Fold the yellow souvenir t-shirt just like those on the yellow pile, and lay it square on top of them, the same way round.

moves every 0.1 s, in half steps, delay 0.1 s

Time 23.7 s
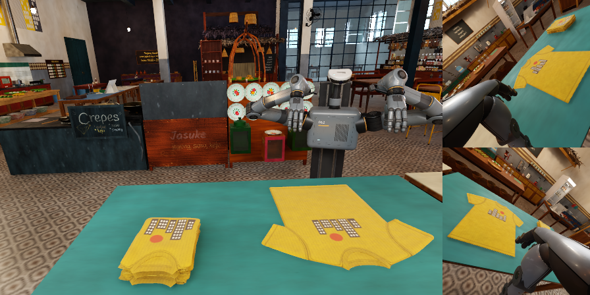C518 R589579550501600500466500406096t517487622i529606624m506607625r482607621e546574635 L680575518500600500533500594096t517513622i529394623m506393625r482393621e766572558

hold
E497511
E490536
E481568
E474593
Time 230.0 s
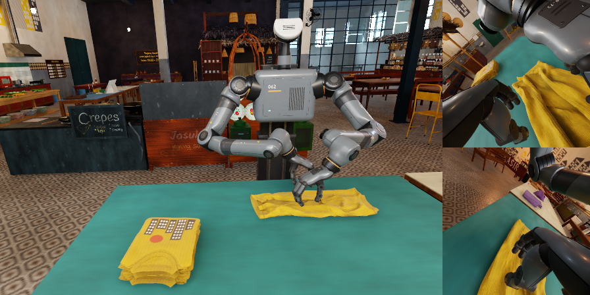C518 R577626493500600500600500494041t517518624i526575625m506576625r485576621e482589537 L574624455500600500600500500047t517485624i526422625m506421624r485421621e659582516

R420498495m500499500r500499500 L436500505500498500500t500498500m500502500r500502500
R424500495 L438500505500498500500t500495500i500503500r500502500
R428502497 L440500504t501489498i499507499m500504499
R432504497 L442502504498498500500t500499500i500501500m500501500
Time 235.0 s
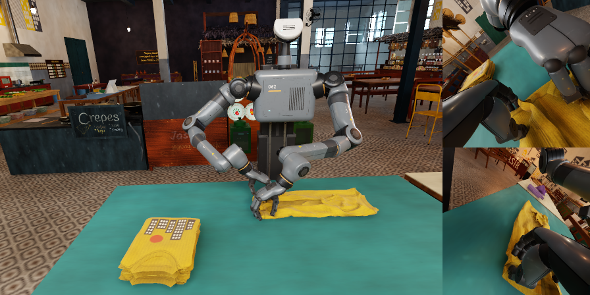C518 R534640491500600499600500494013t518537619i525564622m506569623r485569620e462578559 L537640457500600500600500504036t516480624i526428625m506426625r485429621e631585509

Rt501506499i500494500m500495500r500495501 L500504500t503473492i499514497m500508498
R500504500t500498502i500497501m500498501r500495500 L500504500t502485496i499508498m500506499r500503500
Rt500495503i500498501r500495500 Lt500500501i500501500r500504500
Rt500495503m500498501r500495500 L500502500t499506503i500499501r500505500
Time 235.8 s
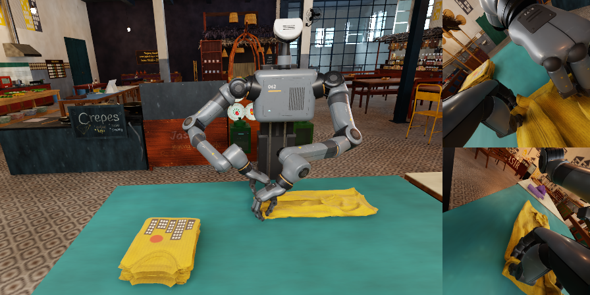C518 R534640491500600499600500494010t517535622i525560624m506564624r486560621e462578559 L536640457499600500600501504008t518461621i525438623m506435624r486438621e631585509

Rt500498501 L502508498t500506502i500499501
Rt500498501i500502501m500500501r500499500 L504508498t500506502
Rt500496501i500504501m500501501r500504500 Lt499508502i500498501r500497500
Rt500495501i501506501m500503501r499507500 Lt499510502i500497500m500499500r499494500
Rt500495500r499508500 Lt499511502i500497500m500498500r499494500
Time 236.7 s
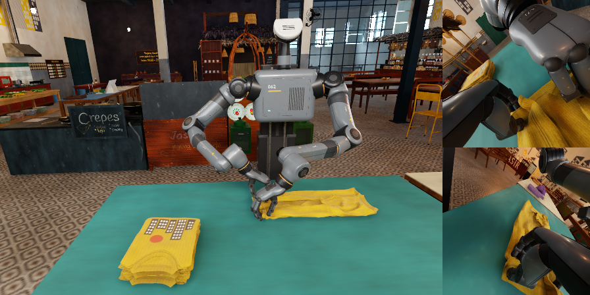C518 R534640491500600499600500494022t517527623i525566624m506566624r486567621e462578559 L536640457499600500600501504019t517469623i525434624m506433624r486433621e631585509

Rt500504500i500498500m500497501r500496500 L504508500t500501501i500503500m500504500r500503500
Rt500507499m500500501r500495500 Lt501489497i499506498m500503499r500505500
Rt502520494i499490497m500496499 L504508498t503475492i499513496m500506498
Rt504531487i499483494m500492497r500496500 Lt504467486i499518494m500508497r500504500
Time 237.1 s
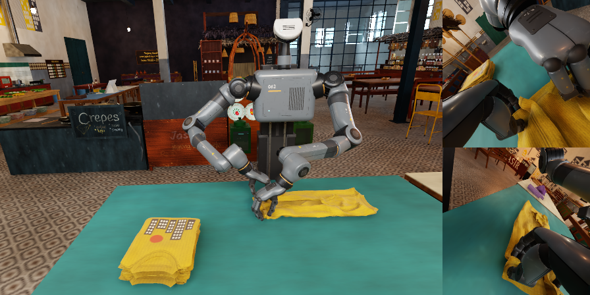C518 R534640491500600499600500494016t517531623i525564624m506565624r486563621e462578559 L537640457500600500600500504013t517467622i525438623m506436624r486437621e631585509

R498504500t504529487i499483494m500491497 L498504500
Lt503479490i499514495m500507498r500503500
R498504500i499485494r500498499 L500504500t503479490i499515494m500507498
R498506500t503523489i499484494m500491498r500497499 Lt504478489i499516494m500508498r500503500
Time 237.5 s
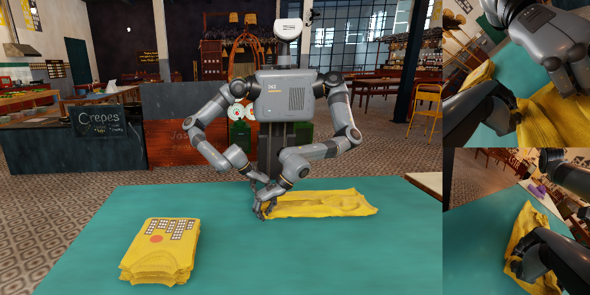C518 R534640491500600499600500494002t518542620i525560623m506562623r486560621e462578559 L537640457499600500600501504000t517456620i525441623m506439623r486440621e631585509

Rt503523488i499483493m500491497 L500506500r500503500
Rm500491497r500497500 Lt503480490m500508497
Rt503522489i499483494m500491497 Lt503482492i499514495m500507497r500502500
Rt503521490i499484494 Lt502485494i499513496m500506498
Rt504524488i499483493 Lt504478490i499516494m500509497
Ri499482493m500490497r500498500 Lt504476488i499518493r500501500
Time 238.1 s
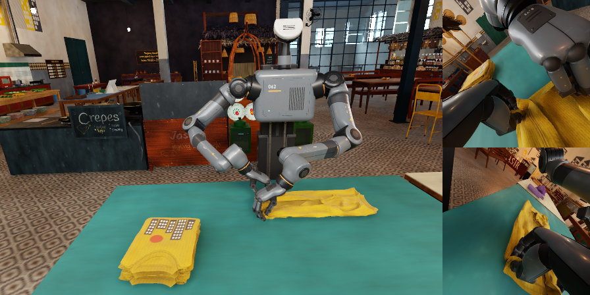C518 R534640491500600499600500494002t517542621i525559624m506561624r487557621e462578559 L537640457499600500600501504000t517457620i525442624m506440624r487444621e631585509

Rt504525487 Lt504475487i498519492m500510496r500502500
hold
Rt504526486i498481492m500490496 Lm500511496
Lt504474487
R498506500r500498499
Lt504474486i498520491r500501500
Rm500490496 Lt504474486m500511495
hold
Rr500499500
R498500500 L502502498
R498494502 L502496498500498498500
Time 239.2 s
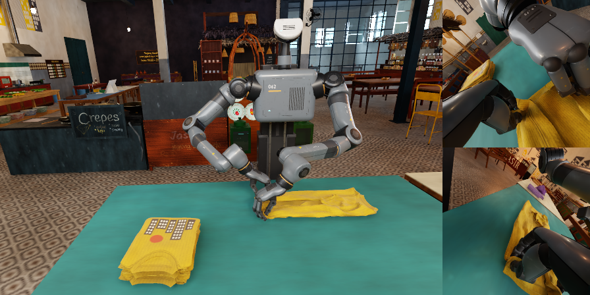C518 R535640491500600499600500494001t517542621i525559624m506561624r487556621e462578559 L536640457499600500600501504000t517456621i525442624m506440625r487447621e631585509

R500484502 L504484496
R504472504502500500500m500490496 L506470496
R508462504t504527486 L508460496
R512460505r500499500 L510456496
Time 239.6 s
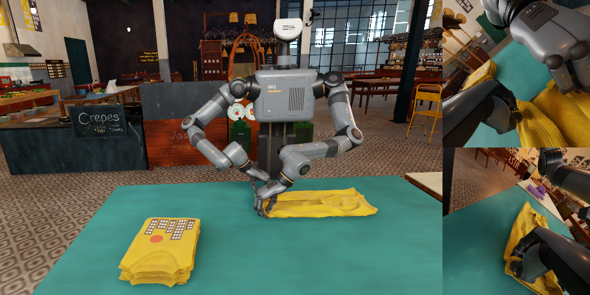C518 R535636492500600500600500494001t517542621i525559624m506560624r487556621e461577559 L537637456500600500600500505000t517456621i525442624m506441624r487447621e632584509

R516458507500498502500 L516456495
R520458505500498504500 L522458495502500504500
R526458505500500506500 L526458495502500506500
R530460507502500506500 L530460497500500506500
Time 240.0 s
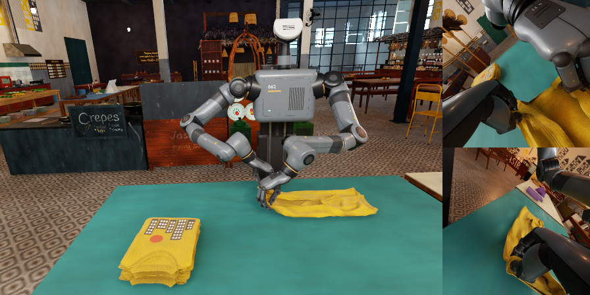C518 R538627493498600500600502495001t517542621i525559624m506560624r487556621e460574556 L540627456499600500600501505000t517456621i525442624m506441624r487447621e636583507

R534462505500500506500 L534462497500500506500
R536464505500500506500 L534466497500500506500
R536468505500500506500 L536468497500500506500
R538472504500500506500 L536472497500500506500
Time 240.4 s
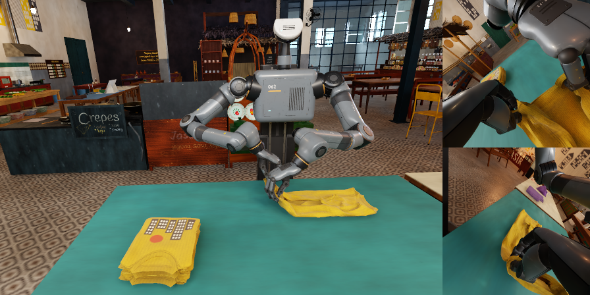C518 R545619493493600500600507494001t517542621i525559624m506560624r487556621e461574549 L547619455494600500600506505000t517456621i525441624m506441624r487447621e643582508

R538474506500500506500 L536476497500500506500
R538476504500500506500 L538476496500500506500
R540476504500500506500 L540478498500500506500
R542476504500500506500r500498499 L542478496500500504500
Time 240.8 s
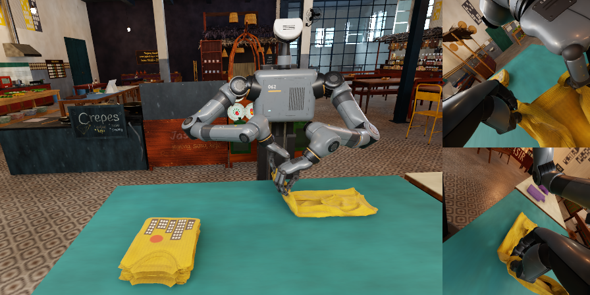C518 R553613494488599500599512494001t517542621i525559624m506560624r487556621e465575541 L555613455489599500599511505000t517456621i525441624m506441624r487447621e650582510

R544480504500500504500m500490496 L544480498500500504500
R546482502500500504500 L546482498500500506500
R548482502500500506500r500499500 L550484498500500506500
R550484502500500506500i498481492m500490496 L552486500500500506500
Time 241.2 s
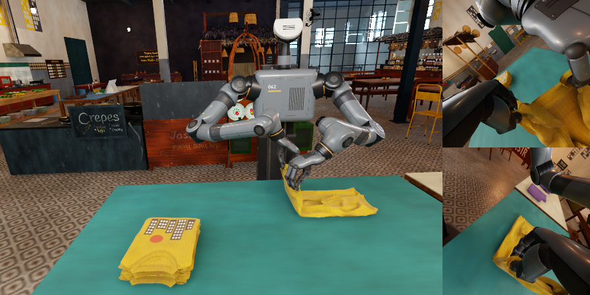C518 R563608494484599500599516494001t517542621i525559624m506560624r487555621e471576531 L564608454485599500599515505000t517456621i525441624m506441624r487447621e657581513

R548486502500500504500 L548488500500500506500
R542490502500500504500 L542492498500500504500
R532494503 L532494499
R522496501502500502500t505528486m500489496 L522496499500500502500
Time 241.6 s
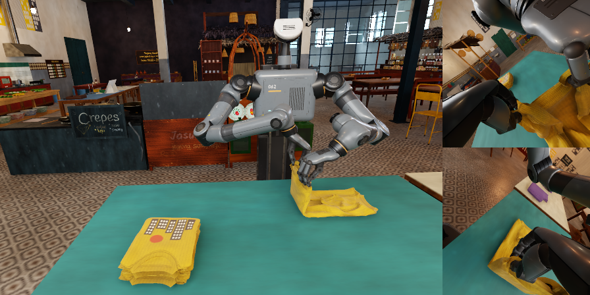C518 R573605495480598500598520494001t517542621i525558624m506560624r487555621e480577522 L574605455481598500598519505000t517456621i525441624m506441624r487447621e664581518

R512498502 L514500499
R506500502500500500500i498481492r500498500
Ri498480491m500489495
Rt505529485
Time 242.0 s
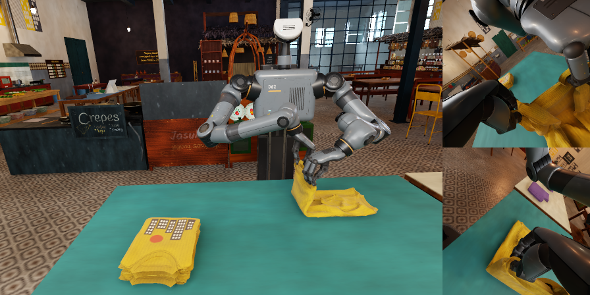C518 R576605495479598501598521494001t517542622i525558624m506560625r487555622e484577519 L578605455480598500598520505000t517456621i525441624m506441624r487447621e666580520

Rr500498499
hold
R504500500 L506500498500498502500
R512502502500500502500 L512500498
R522502501i498479491 L520502499498500504500
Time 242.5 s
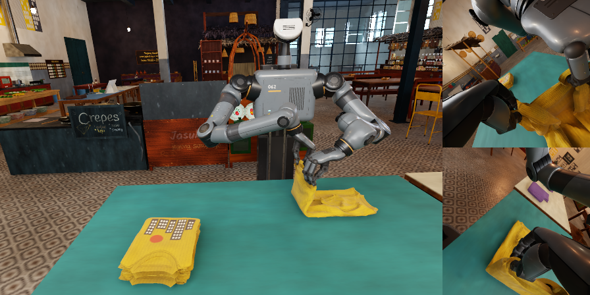C518 R576605495479598500598521494000t517542622i525558624m506560625r487554621e484577519 L578605455480598500598520505000t517456621i525441624m506441624r487447621e667581520

R532502501500500504500 L530502499498500506500
R540502502500500506500 L538502498500500506500
R544504502500500506500 L542504498500500506500
R546506502500500506500m500488495 L546508500500498506500
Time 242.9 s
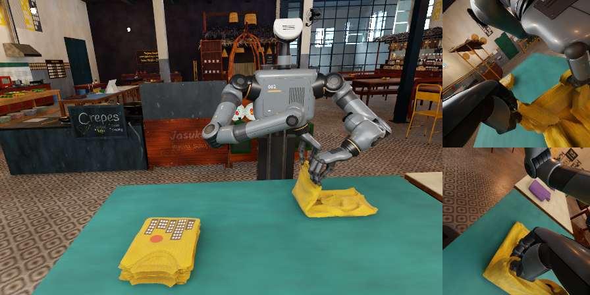C518 R583605495476597500597524494000t517542622i524558625m506559625r487554621e491577514 L584605455476597500597524505000t517456621i525441624m506441625r487447621e670581523

R546506502500500506500 L546508500500498508500
R546508502500500506500r500498500 L544508498500500508500
R546510502498500506500 L542508498498500508500
R544510502500500506500t505530484 L542510498498500508500
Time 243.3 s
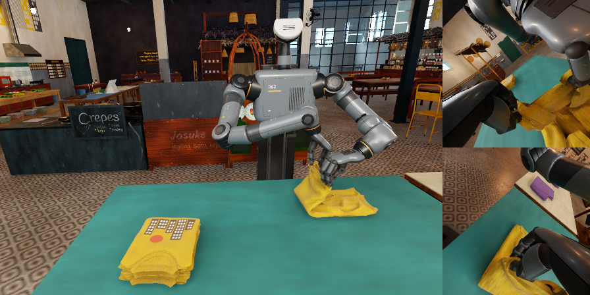C518 R592606495471596500595529494000t517542622i524558625m506559625r487554621e501577509 L594606455471596500596529505000t517456621i525441624m506441625r487447621e674581529

R544508502500500506500 L544510498500500506500
R544510502500500506500 L544512498500500506500
R544514502500498506500 L542514498500500508500
R542516502500498506500 L542516500500500508500
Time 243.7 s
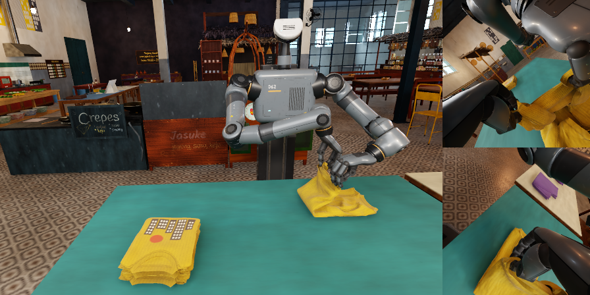C518 R602608495466594500594534494000t517542622i524558625m506559625r487553622e512575505 L603608455466594499594534505000t517456621i525441625m506441625r487447621e677581534

R542518502500500506500 L544520498500498508500
R542522502500500506500 L542524500500498508500
R542524502500500506500 L542526500500500508500
R542526502500500506500 L542528498500500506500
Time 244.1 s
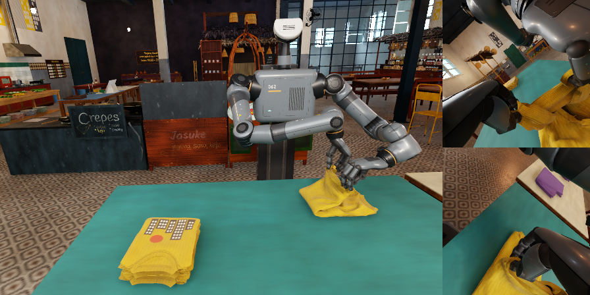C518 R611612495460592500592539495000t517541622i524558625m506559625r487553622e523574504 L612612456460592499592540505000t517455621i525441625m506441625r487447621e678582538

R540528502498500506500 L538528498500500506500
R538530502500500506500 L536530499500500508500
R536530503500500506500 L536532499500498508500
R536530501500500504500e540482500 L536532499500498506500
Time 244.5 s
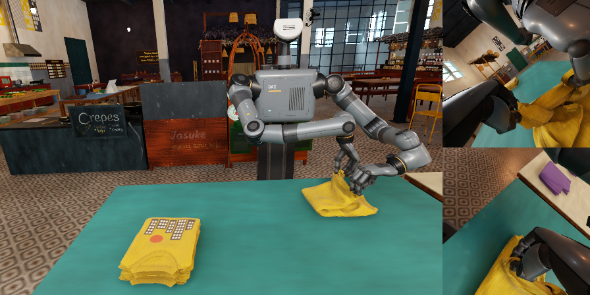C518 R619618496455589499589545494000t517541622i524558625m506559625r487553622e533573505 L620618456455589500589545505000t517455621i525441625m506441625r487447621e678583540

R534532503500500504500e538474494 L534532499498500504500
R530532503500500504500e536474497 L528532499498500504500
R526530501500500504500e534478499 L524530499500500504500
R520524501e526482499 L520524497500500504500
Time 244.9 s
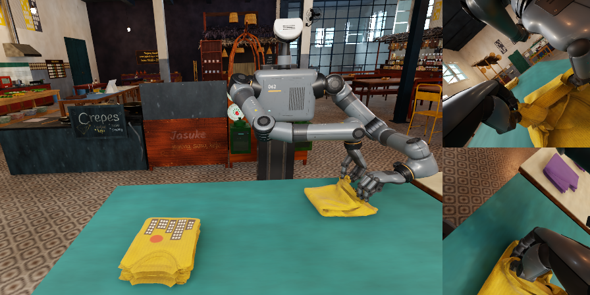C518 R626625496451587499587548494000t517541622i524558625m506559625r487553622e542568504 L627624456452588499587548505000t517455621i525441625m506441625r487447621e678584541

R514518501e518488499 L514518497
R506510500 L504510498
R502504502502500500500
R500500502 L498502498
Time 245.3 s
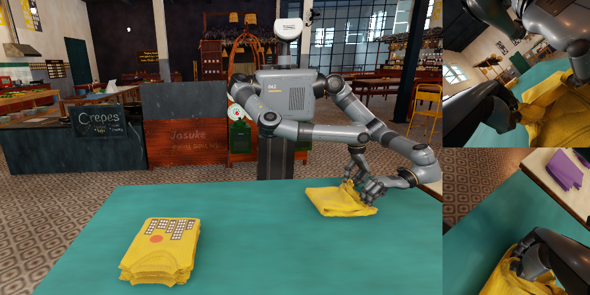C518 R630628495450587499587550494000t517541622i524558625m506559625r487553622e546565504 L630628456450587499587550505000t517455621i525441625m506441625r487447621e677584540

hold
hold
R502502502500500496500 L500504498500498498500
R502504502500500492500e488498493 L500506498500498494500
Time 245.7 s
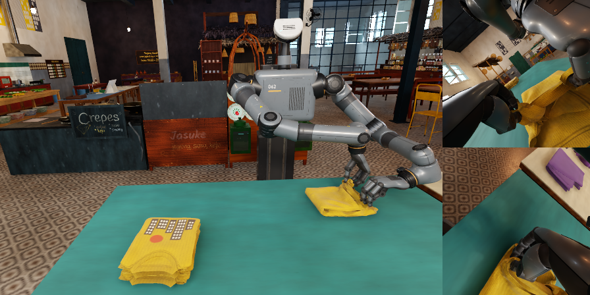C518 R630629495450587499587550494000t517541622i524558625m506559625r487553622e547565504 L630628456450587499587550505000t517455621i525441625m506441625r487447621e677584540

R502508502502500488500e482498491 L500508500500500490500
R502512500501500484500e476502491 L500512498499500486500
R502512500501502484500e472506493 L500514498501500484500
R500512500501502484500e474506493 L500512498501500486500
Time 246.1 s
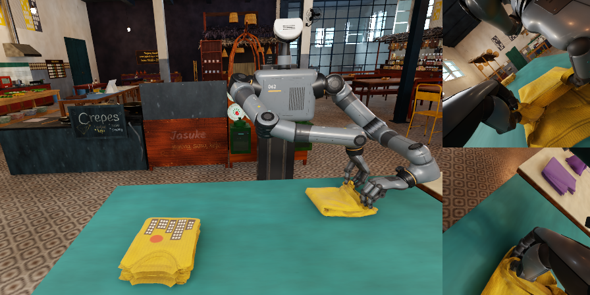C518 R630631495458591499591541494000t517541622i524558625m506559625r487553622e543564503 L631631456458591499591542505000t517455621i525441625m506441625r487447621e678584540

R500508502502500488500e480502495 L500510500500500488500
R500506502502500492500e486500497 L500508500500498492500
Re492500498
R500502500500500498500 L500500500500500498500
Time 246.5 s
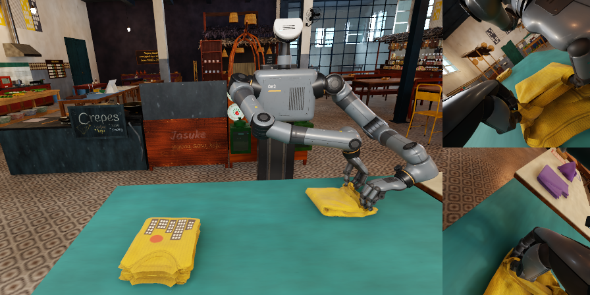C518 R631633496466594500594534494000t517542622i524558625m506559625r487553622e539565501 L631633456465594500593535505000t517455621i525441625m506441625r487447621e678583540

R500500500
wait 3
Li498521491
Rt504522490i499484494m500491496r500501499 Lt503482492i499516494m500508497r500499500
Rt501506498i499494498m500496499r500504499 Lt501497500i499507498m500504499r500496500
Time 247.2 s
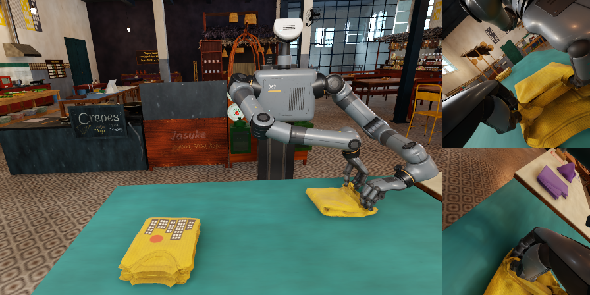C518 R631633495466594499594534494000t517542622i524558625m506559625r487553622e538565501 L631633456466594500594534505000t517455621i525441625m506441625r487447621e679582540

Rt500495502i500501500m500500499r499506499 Lt500508503i500501500m500501500r499494500
Rt500493502m500500499 Lt500510503i500499500m500500499
R500500500t501494501r500503500 Lt500510502i500499500
Rt501496500i500501500
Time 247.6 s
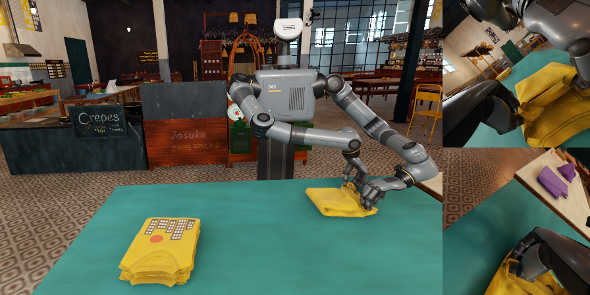C518 R631633496466594500594534494007t516536624i525559625m506559624r486559620e538565501 L631633456466594500594534505006t517464624i525441625m506441624r486441621e679582540

R498500498m500500501 L498502500t500501500
Rt500498500i500502500m500502501r500502500 Lt500501500i500498500m500498501r500497500
Rt500498500i500503500m500504500r500504500 Lt500502500i500496500m500496501r500496500
Rt500498500
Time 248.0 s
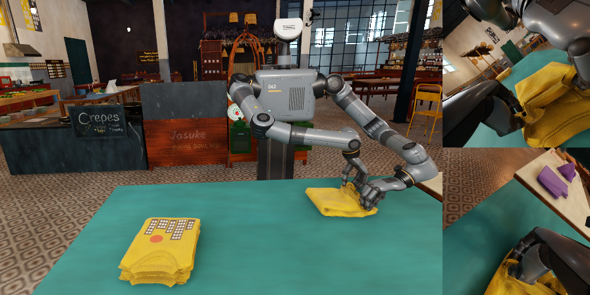C518 R631633495466594500594534494011t517532624i525560625m506560625r486560621e538565501 L631633456465594500594535505010t517467624i525440625m506440625r486440621e678583540

Ri500502500 Li500498500m500498500
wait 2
Rt500498500i500502500m500502500r500502500 Lt500502500i500499500m500499500r500499500
Rt500496500i500504500m500504500r500504500 Lt500504500i500496500m500496500r500496500
hold
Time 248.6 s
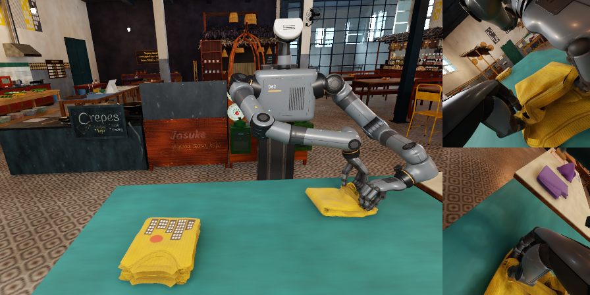C518 R631633495466594500594534494017t517530624i525564625m506564624r486564621e538565501 L631633456465594500594535505016t517470624i525437625m506437625r486437621e678583540

hold
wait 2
Rt500498500i500502500m500502500r500502500 Lt500501500i500499500m500499500r500499500
Rt500496500i500504500m500504500r500504500 Lt500504500i500496500m500496500r500496500
hold
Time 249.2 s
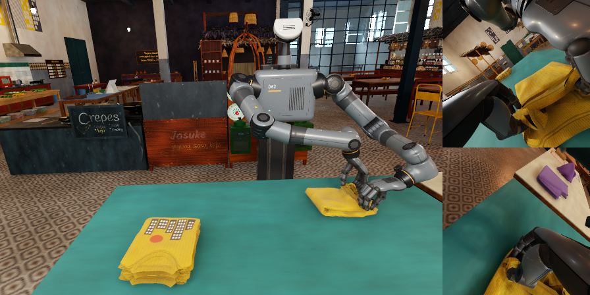C518 R631633495466594500594534494024t516527624i525567625m506567624r486568621e538565501 L631633456465594500594535505023t517473624i525433625m506433625r486433621e678583540

L500498500
hold
hold
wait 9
R506500502500500496500e500496498 L504500502500500496500
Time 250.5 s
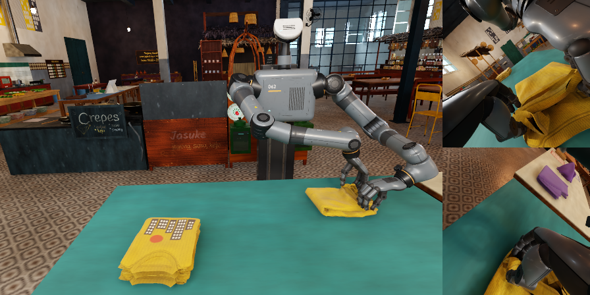C518 R631633495466594500594534494031t516523624i526571625m506571624r485571621e538565501 L631633456465594500594535505031t517477624i526429625m506429625r485429621e679583540

R510500502500500492500e498494496 L510500502500500492500
R514502499500500488500e492502498 L516500501499500486500
R518502501501500482500e488512502 L520500501499500482500
R524500501501500478500 L524500501499500478500
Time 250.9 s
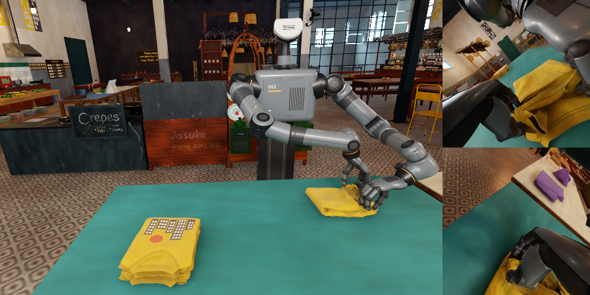C518 R634633495473596499596527494031t516523624i526571625m506571624r485571621e538565501 L634633456473596499596527505031t517477624i526429625m506429625r485429621e680581540

R528500501501500476500 L526500501499502476500
R530502501501500480500 L530500501501502480500
R534502501499500484500e508504506 L534500501501500484500
R536502501499500484500e514492499 L534502501499500486500
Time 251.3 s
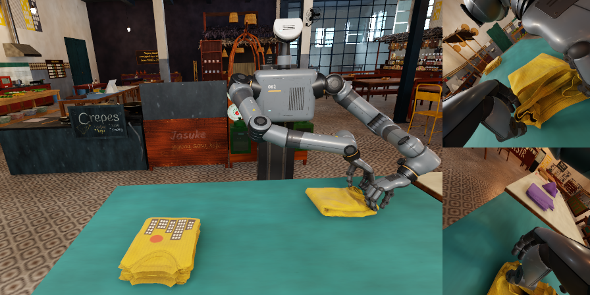C518 R640634496488599500599512494031t516523624i526571625m506571624r485571621e536569503 L641633456488599500599512504031t517477624i526429625m506429625r485429621e683578540

R532500501499500486500e514488497 L532502503499500486500
R524498501502500488500e508492498 L524500501500500488500
R514498501502500490500e502494496 L516496499500500490500
R508492500500500494500 L510490500
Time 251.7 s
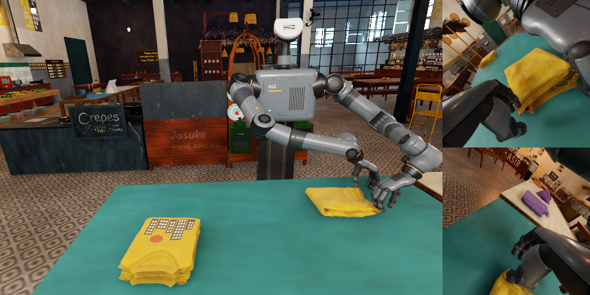C518 R647634496498600500600502494031t516523624i526571625m506571624r485571621e539567502 L648633457498600499600502504031t517477624i526429625m506429625r485429621e685575541

R506482500 L506482500
R506472500 L504474502
R504466502 L502468502
R502464502 L504466500
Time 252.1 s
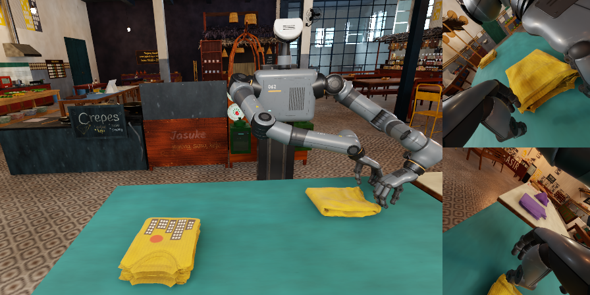C518 R649629496500600500600500494031t516523624i526571625m506571624r485571621e539565501 L649629457499600499600501504031t517477624i526429625m506429625r485429621e687574541

R500466500 L502466500
R500472500 L500472500
R500480500 L500482500
R500488502 L500490500
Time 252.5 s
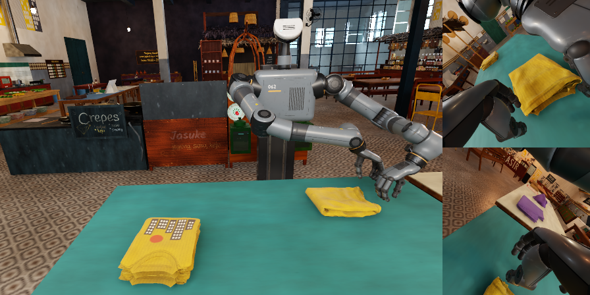C518 R649622496500600500600500494031t516523624i526571625m506571624r485571621e539562499 L649622457499600499600501504031t517477624i526429625m506429625r485429621e688572541

hold
hold
L500500500
R498500498 L498500500500500498500t500501500m500499500r500499500
R490500498 L488500500
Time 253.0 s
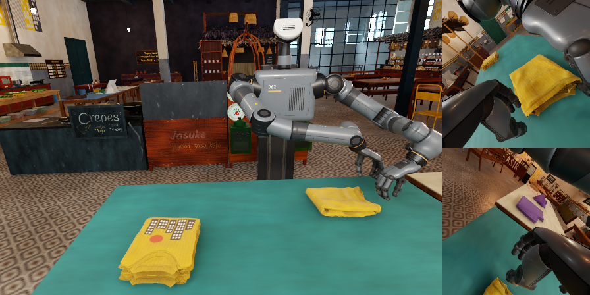C518 R649621496500600500600500494031t516523624i526571625m506571624r485571621e538561499 L649622457500600499600501504031t517477624i526429625m506429625r485429621e688571541

R478500499500500498500t500498500i500502500m500501500r500501500 L476500501500500498500i500499500
R460500500500498496500 L462498502502500498500t500502500m500499500r500499500
R448500498500498496500m500501500r500501500 L448498500502500496500i500499500
R438500497502498496500t500498500i500502500m500502500r500502500 L436498501500502494500t500503500i500498500m500498500r500498500
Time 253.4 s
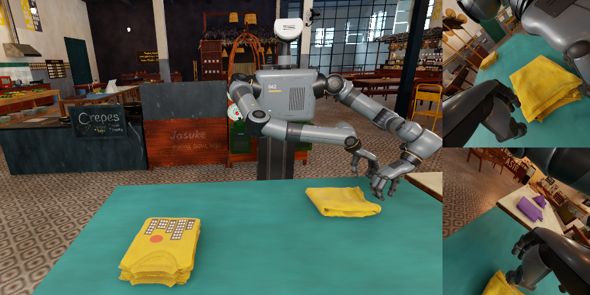C518 R643621495502600500600498495034t516522624i526572625m506572624r485572621e533562498 L643622457502600500600498504033t517478624i526429625m506428625r485428621e688572540

R432500495502498496500m500502500r500502500 L430498501500502494500t500501500
R428500497500496494500t500497500i500502500m500503500r500503500 L428500501500500496500t500503500i500497500m500497500r500497499
R428500497500496494500 L428500501500500496500t500501500i500499500m500499500r500499499
R430502497502498496500t501497500i500502500m500502500r500502500 L432500503500502494500t500503500i500497500m500498500r500497500
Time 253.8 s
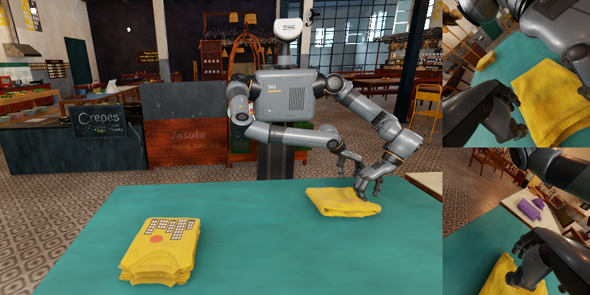C518 R628621495506600500600494497038t516519624i526574625m506574624r485575621e517563497 L628622457506600500600494504038t517481624i526426625m506426625r485426621e684574536

R432504497502498496500m500502500e428498513 L432500503500502494500t500501500i500499500r500499500
R430508497500496494500i500502500r500502500e427498517 L432506501500500494500t500502500i500498500m500498500r500498500
R430512497500496492500t500498500i500502500m500502500r500502500 L432510501500500494500
R430516497500498492500 L432514503500502492500t500502500i500498500m500498500r500498500
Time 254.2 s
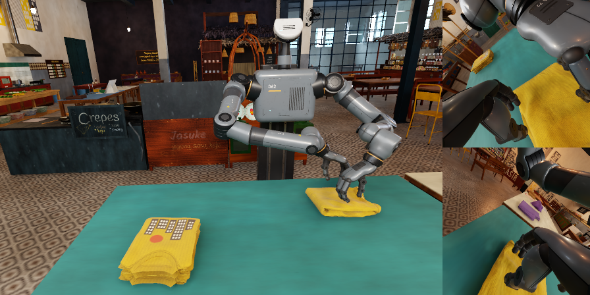C518 R613623494511599500599489499043t517517624i526576625m506577624r485577621e500564500 L614623457511599501599489503041t516482624i526424625m506424625r485424621e679577530

R432518497500498494500r500501500 L432516503500502492500
R438520499502498496500i500501500m500501500r500501500 L440518502500502494500t500502500
R448518498502498496500t500499500 L450518502500502496500i500499500r500499500
R462514498500498496500 L462514502500500496500
